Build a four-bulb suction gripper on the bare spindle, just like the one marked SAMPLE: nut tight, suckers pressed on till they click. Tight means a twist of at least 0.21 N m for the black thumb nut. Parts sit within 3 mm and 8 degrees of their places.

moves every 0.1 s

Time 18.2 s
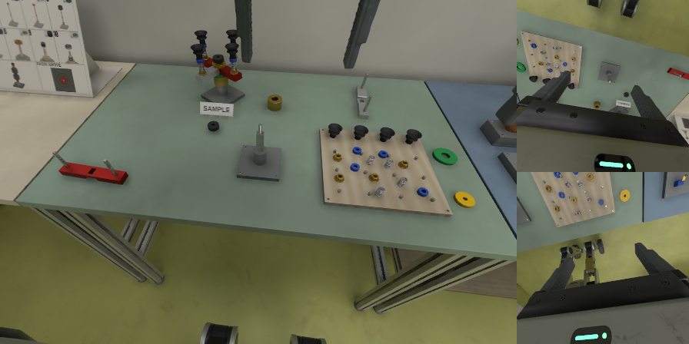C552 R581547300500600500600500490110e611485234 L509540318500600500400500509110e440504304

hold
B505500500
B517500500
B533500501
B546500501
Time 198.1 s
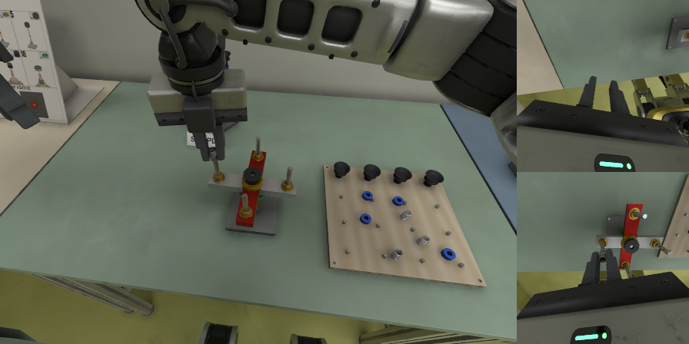C551 R484571314500600500600500508012e554523300 L423551314500600500587500451025e376524267

R500513500
R500517500
R500519501
R500519500
R500513500
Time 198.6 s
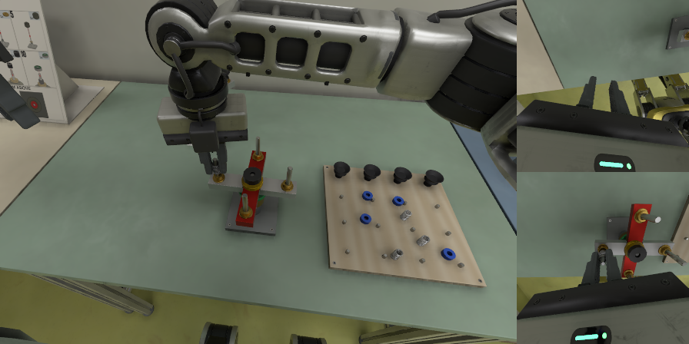C551 R484580314500600500600500508012e554528301 L423551314500600500587500451025e376524267

R500507500
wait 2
R500500500
hold
R500500500500500500515
R500500500500500500511
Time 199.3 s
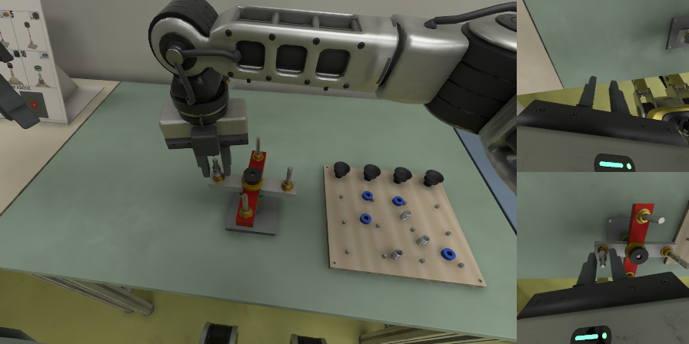C551 R484581315500600500600500508026e554529301 L423551314500600500587500451025e376524267

hold
hold
R500497500
R500484500
R502470500
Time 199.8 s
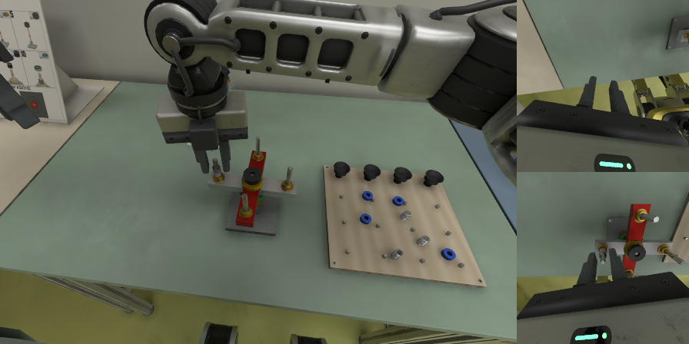C551 R484578315500600500600500508023e554527301 L423551314500600500587500451025e376524267

R515464499
R529466498
R543477497
R551490495
R555500495
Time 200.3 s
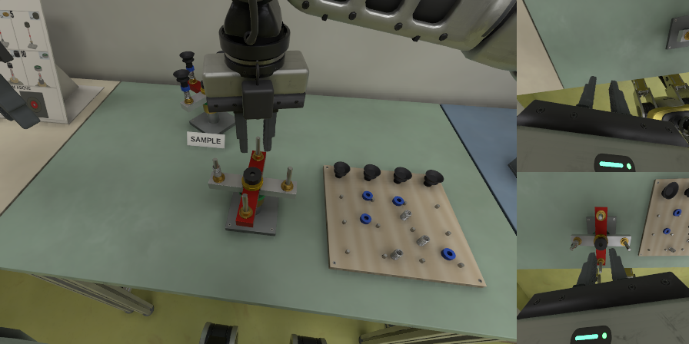C551 R503564313500600500600500508023e570521299 L423551314500600500587500451025e376524267

R555506495
R554510496
R554513496
R553517495
R552519495
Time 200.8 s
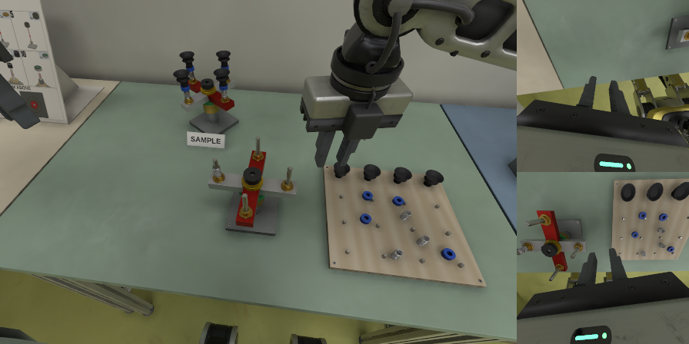C551 R529570310499600500600501508023e597526288 L423551314500600500587500451025e376524267

R551521496
R550523496
R549526496
R548528496
R546530496
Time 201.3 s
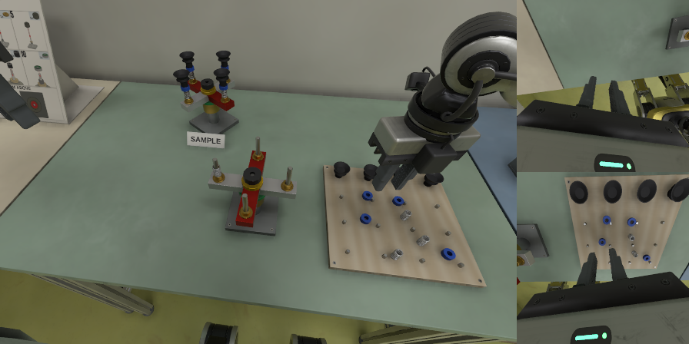C551 R558584308500600500600500508023e617533269 L423551314500600500587500451025e376524267

R544531496
R540531497
R534528497
R520519498
R507509499
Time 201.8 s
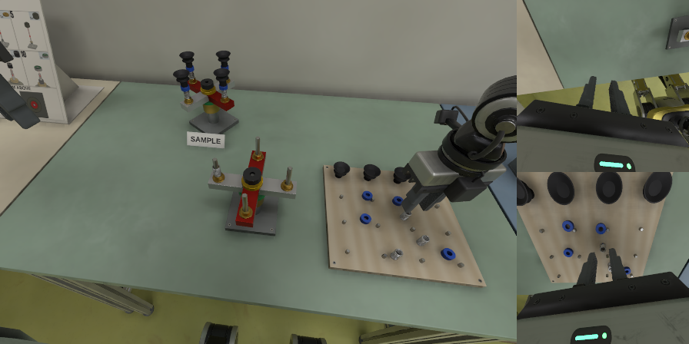C551 R574597306500600500600500508023e624537254 L423551314500600500587500451025e376524267

R500503501
hold
hold
hold
R500507500
R500515500
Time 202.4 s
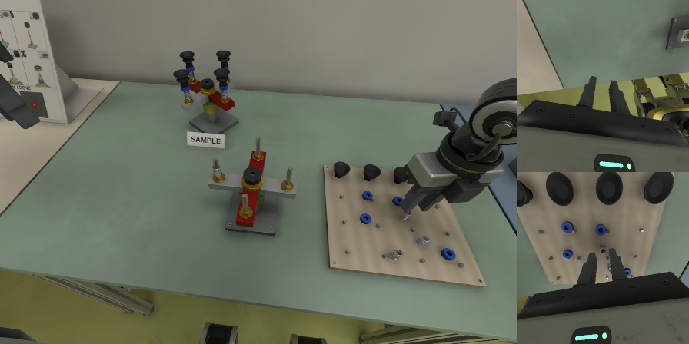C551 R574599306500600500600500508023e624538255 L423551314500600500587500451025e376524267

R500519500
R500517500e499501502
R500512500e499500502
R500505500
R500502500
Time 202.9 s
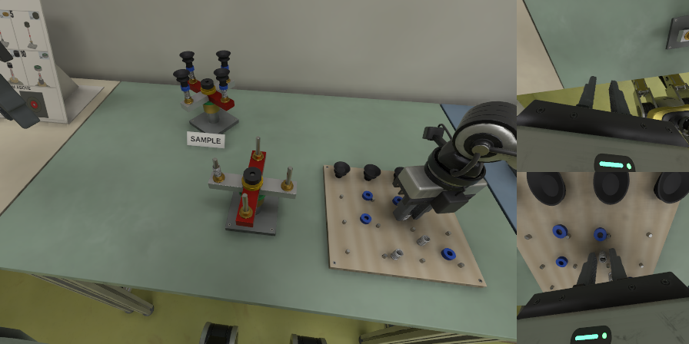C551 R574606306500600500600500508023e624539255 L423551314500600500587500451025e376524267

hold
R500500500
R500500500500500500477
hold
hold
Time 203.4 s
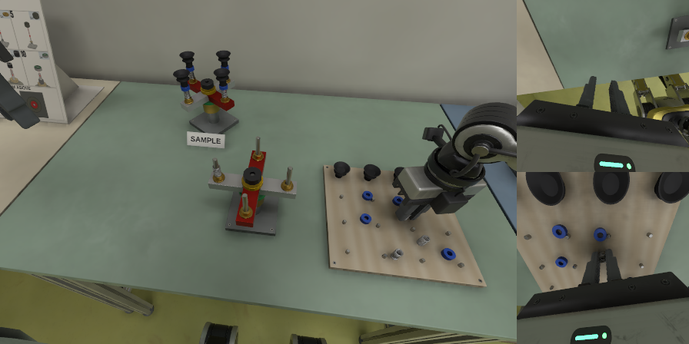C551 R574606306500600500600500508012e624539255 L423551314500600500587500451025e376524267

hold
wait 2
R494486499
R486473498
R471468497
R458470495
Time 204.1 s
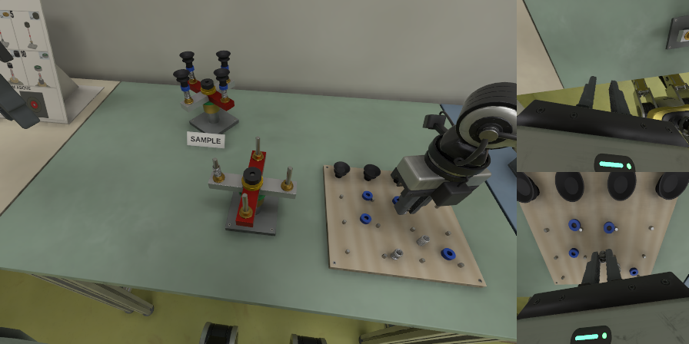C551 R568597305500600500600500508012e623537258 L423551314500600500587500451025e376524267

R451471494
R450473493
R449475493
R449475494
R448476494e462487538
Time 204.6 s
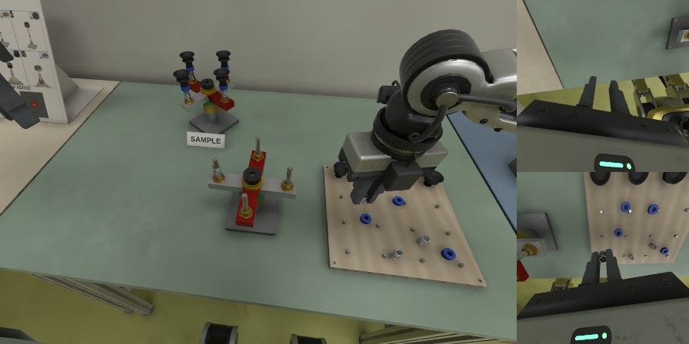C551 R541583302500600500600500508012e609534278 L423551314500600500587500451025e376524267

R448477494
R448477493
R448477493
R447479494
R447482494
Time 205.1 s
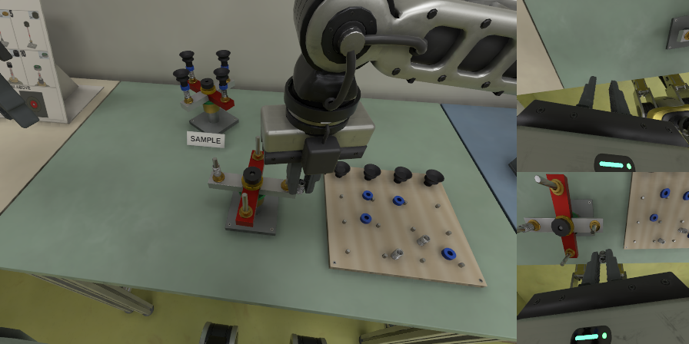C551 R513571299500600500600500508012e584527295 L423551314500600500587500451025e376524267

R451488494
R458494494
R475501497
R492505499
hold
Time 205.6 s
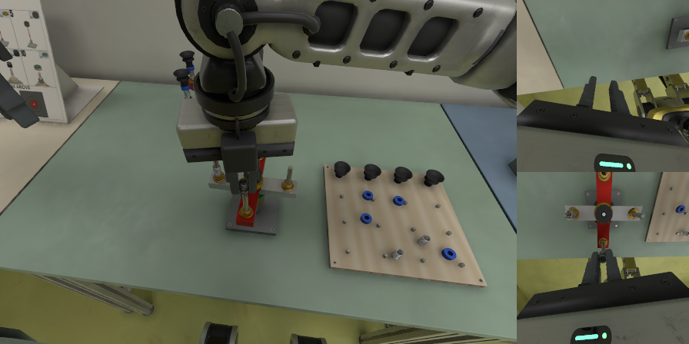C551 R496568297500600500600500508012e568524300 L423551314500600500587500451025e376524267

R501502500
hold
hold
R500501500
R500503500
R500506500
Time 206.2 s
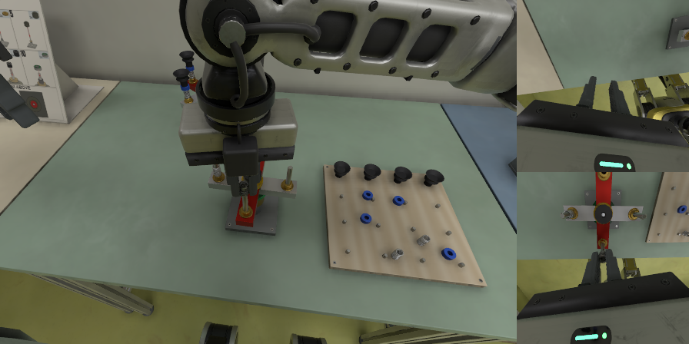C551 R496569297500600500600500508012e568525300 L423551314500600500587500451025e376524267

R500508500
R500513500
R500518500
R500520500
R500519500
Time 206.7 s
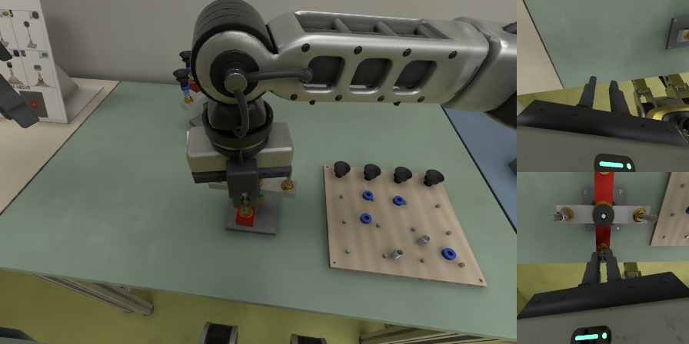C551 R496577297500600500600500508012e568529300 L423551314500600500587500451025e376524267

R500512500
R501506500
R500502500
hold
hold
R500500500500500500515
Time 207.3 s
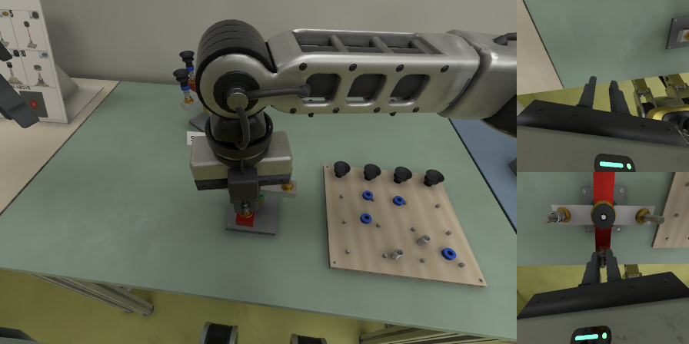C551 R496580297500600500600500508012e568531300 L423551314500600500587500451025e376524267

R500500500500500500511
hold
hold
R500492500
R500477500
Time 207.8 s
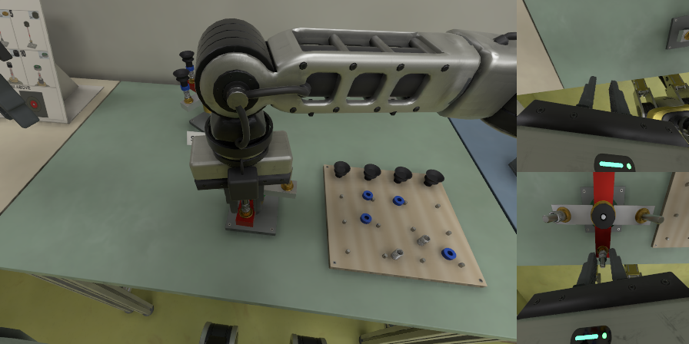C551 R496579297500600500600500508023e568530300 L423551314500600500587500451025e376524267

R509470500
R525473499
R541485499
R549498498
R553508498
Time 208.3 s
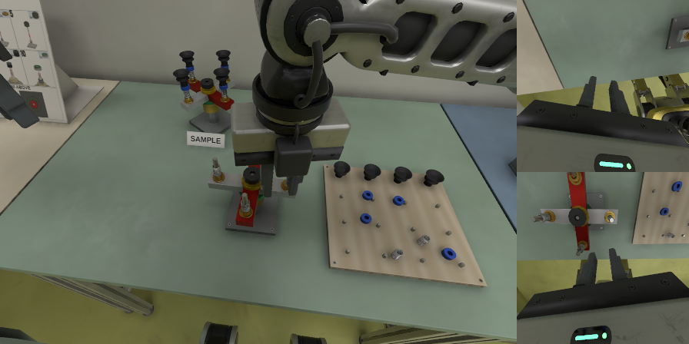C551 R508569297500600500600500508023e583526296 L423551314500600500587500451025e376524267

R553513498
R553515498
R552517497
R552518498
R551519498
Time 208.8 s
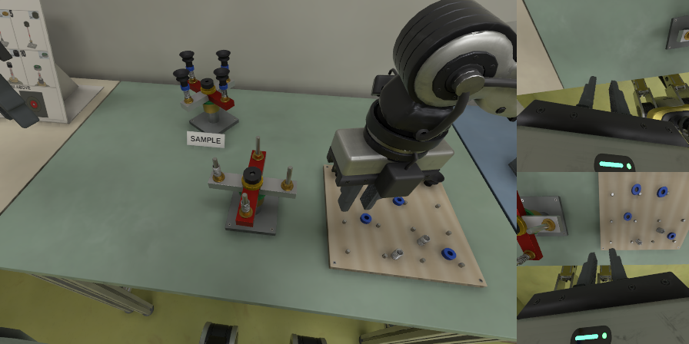C551 R539577295500600500600500508023e609532278 L423551314500600500587500451025e376524267

R551519498e537504454
R550520498
R549522498
R549524498
R545524498
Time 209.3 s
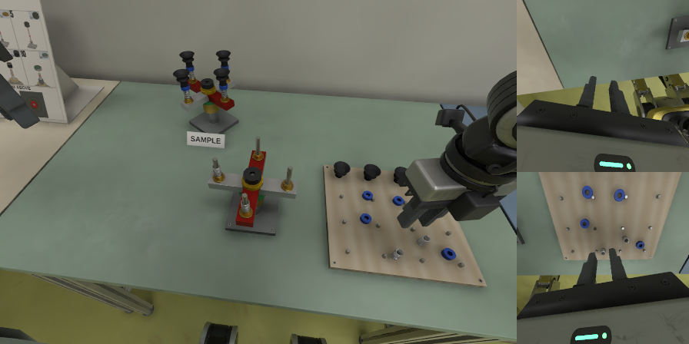C551 R566589294500600500600500508023e625535252 L423551314500600500587500451025e376524267

R537525498
R525521499
R512512500
R502505500
hold
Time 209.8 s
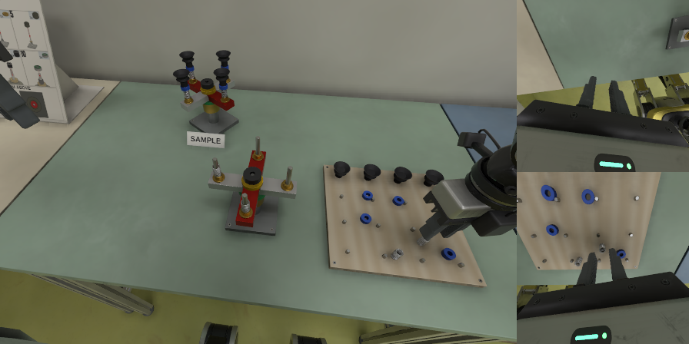C551 R577598293500600500600500508023e628535242 L423551314500600500587500451025e376524267

hold
R500500500
hold
R500504500
R500511500
R500517500
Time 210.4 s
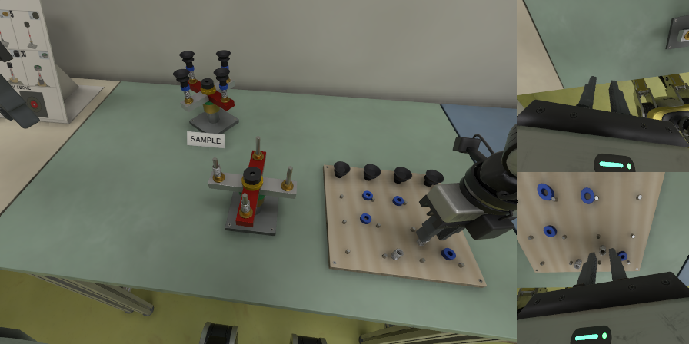C551 R577600293500600500600500508023e628536243 L423551314500600500587500451025e376524267

R500518501
R499515500
R499509500
R500504500
hold
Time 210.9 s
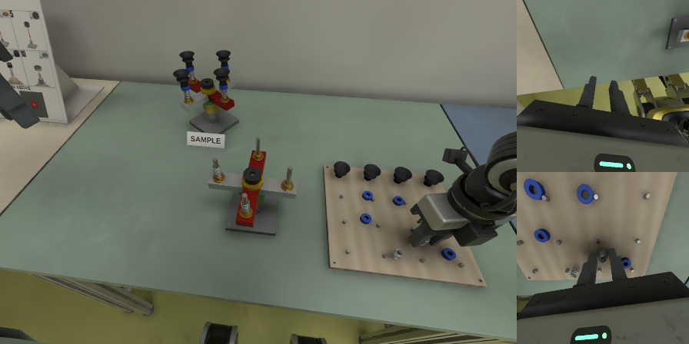C551 R577606293500600500600500508023e628538244 L423551314500600500587500451025e376524267

hold
R500500500500500500477
hold
hold
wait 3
R496487502
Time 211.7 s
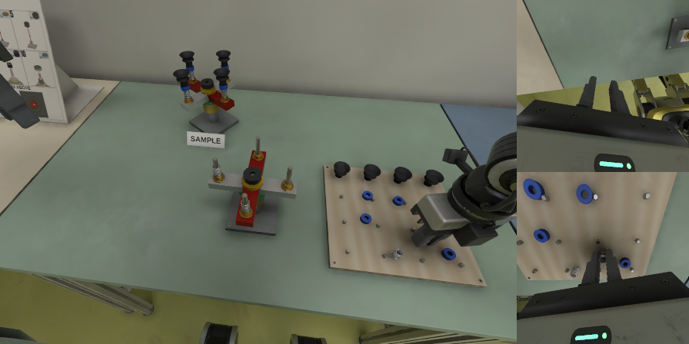C551 R577606293500600500600500508012e628538244 L423551314500600500587500451025e376524267

R489475505
R476471510e493495525
R465473515
R458475519
R456476520
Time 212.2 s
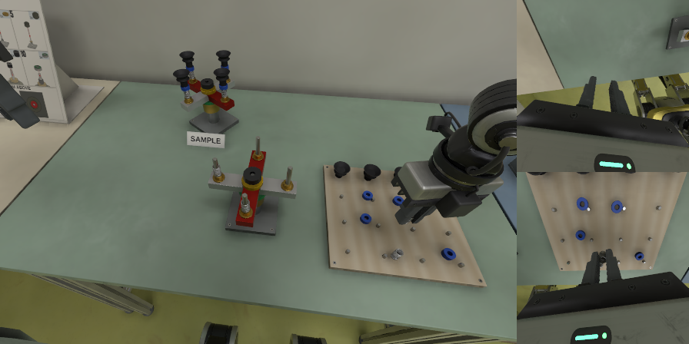C551 R563593299500600500600500508012e623537258 L423551314500600500587500451025e376524267

R456477519
R456477519
R456478519
R456478520
R456479520e461488534
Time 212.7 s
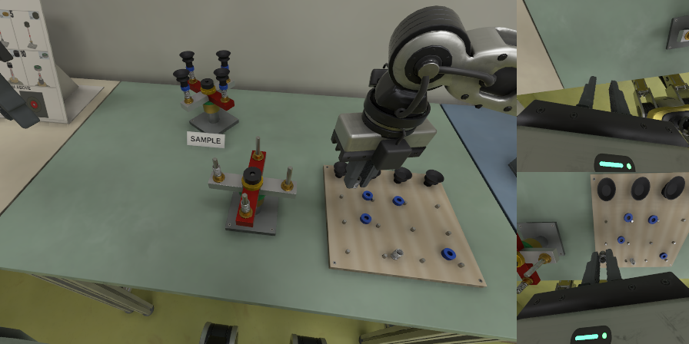C551 R540580310500600500600500508012e605534282 L423551314500600500587500451025e376524267

R455480520e459485531
R455481520e458486527
R455481520e456490524
R455481520e454490520
R455485519e454489516
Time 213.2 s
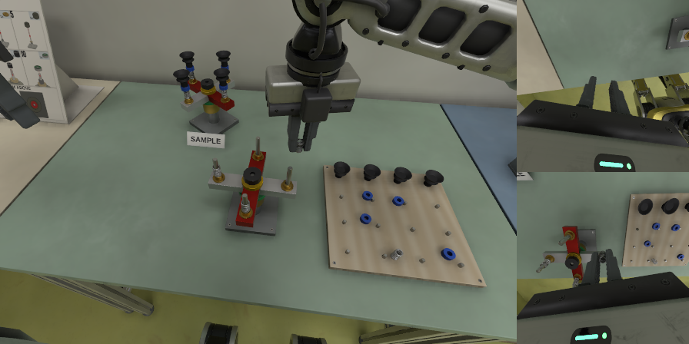C551 R518571320500600499600500508012e582528296 L423551314500600500587500451025e376524267

R458491518
R464497516
R479502510
R493505504
hold
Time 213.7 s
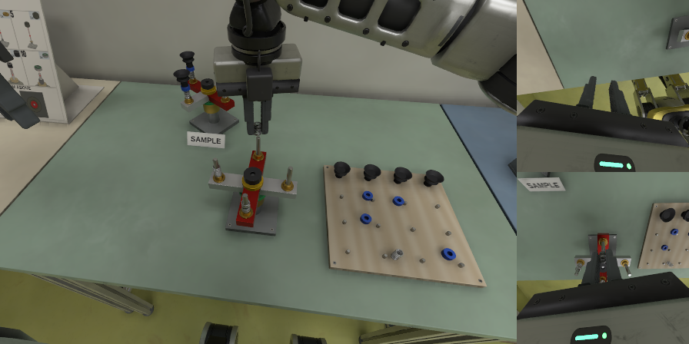C551 R501569327500600500600500508012e567525300 L423551314500600500587500451025e376524267

R501502500
hold
hold
R501502500
R501503500
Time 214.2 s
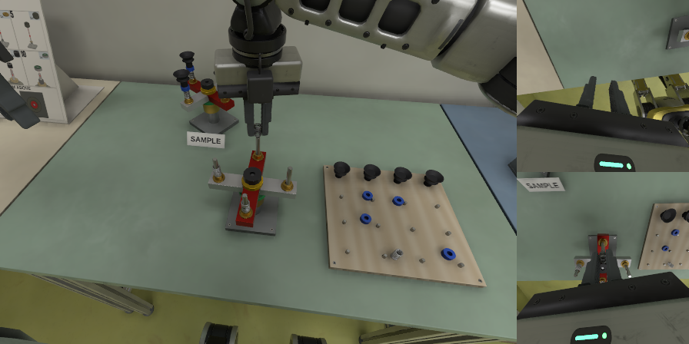C551 R501569327500600500600500508012e567526300 L423551314500600500587500451025e376524267

R500505500
R500508500
R500513500
R500518500
R500520500
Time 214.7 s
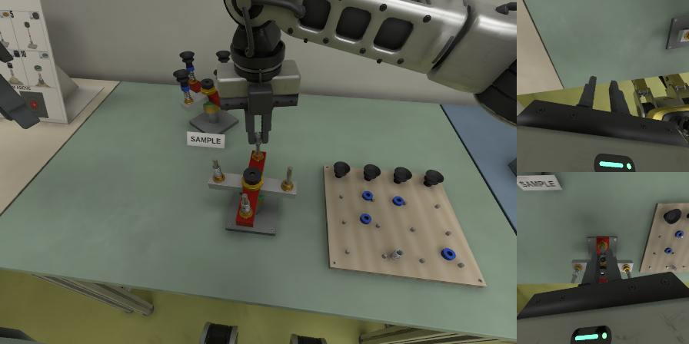C551 R501575327500600500600500508012e567529300 L423551314500600500587500451025e376524267

R500519500
R500513500
R500506500
R500502500
hold
hold
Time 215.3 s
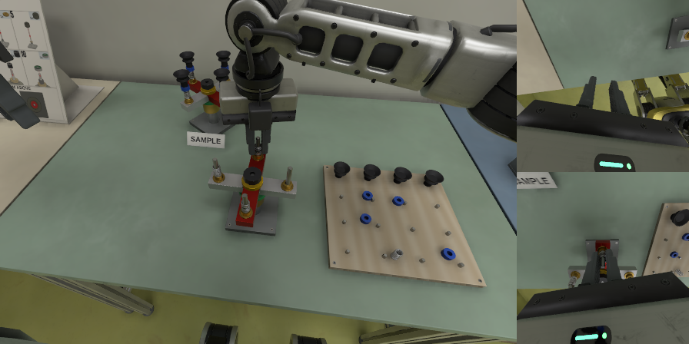C551 R501581327500600500600500508012e568532300 L423551314500600500587500451025e376524267

R500501500500500500515
R500501500500500500511
hold
hold
R500492500
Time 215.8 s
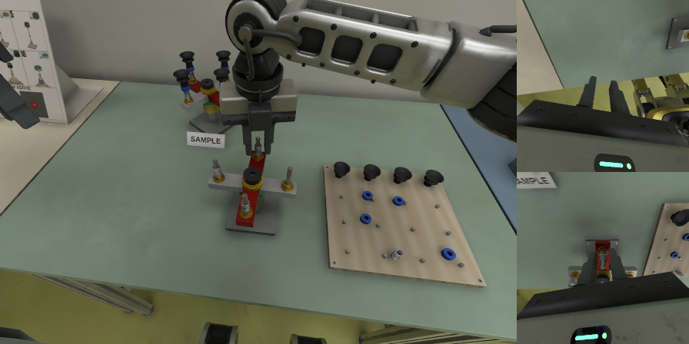C551 R501581327500600500600500508023e568532300 L423551314500600500587500451025e376524267

R500478500
R506469496500504500500
R517470488500511500500
R530480481500517500500
R539493476500521500500
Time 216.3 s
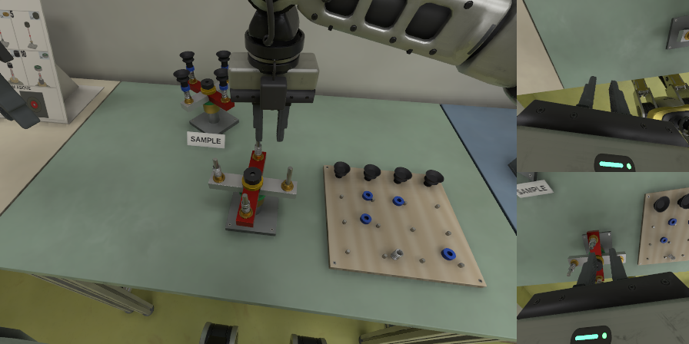C551 R508569323500600500600500494023e575526298 L423551314500600500587500451025e376524267

R542504473499522500500
R543510472499523500500
R543513472499523500500
R542515472500523500500
R542517472500523499500
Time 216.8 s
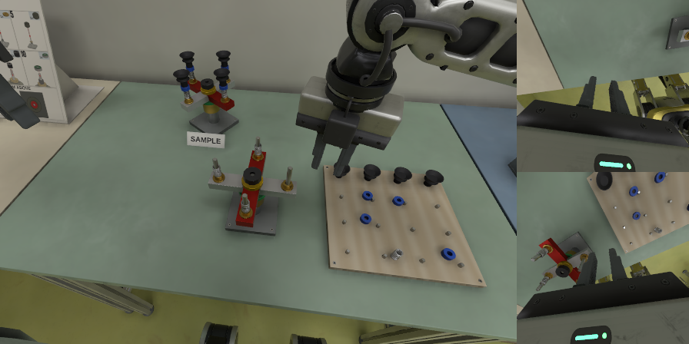C551 R530573308499600501589501454023e599530287 L423551314500600500587500451025e376524267

R542519473499522499500
R541520474499522500500
R540522474499523500500
R538524474499523500500
R537527476500522500500
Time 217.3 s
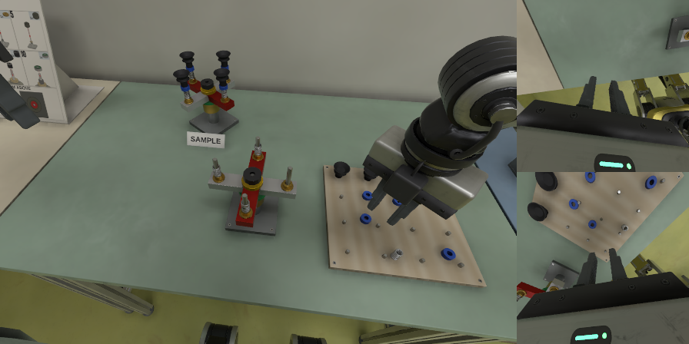C551 R552584294500600500562500422023e618535266 L423551314500600500587500451025e376524267

R532529479500521500500
R524531484500519499500
R514525491499513499500
R506515496
R501506500500501500500
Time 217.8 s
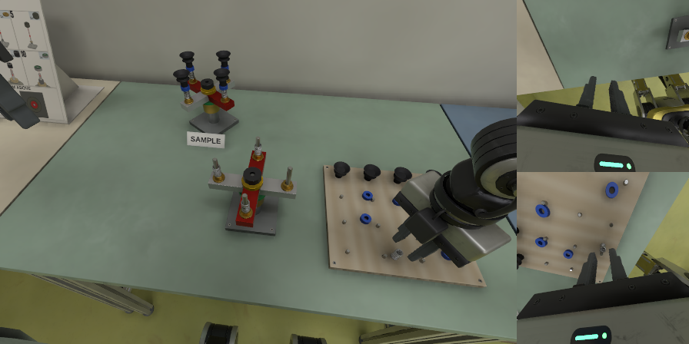C551 R563597287500600500538499408023e625539252 L423551314500600500587500451025e376524267

hold
R500500500
hold
hold
R500507500
R500515500
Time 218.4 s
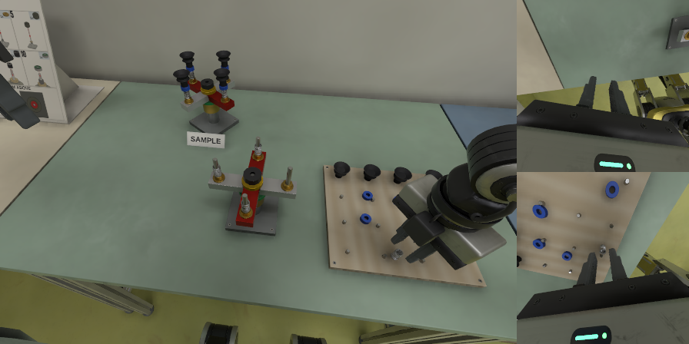C551 R563600287500600500538500408023e625539251 L423551314500600500587500451025e376524267

R500519500
R500517500
R500512500
R499506500
hold
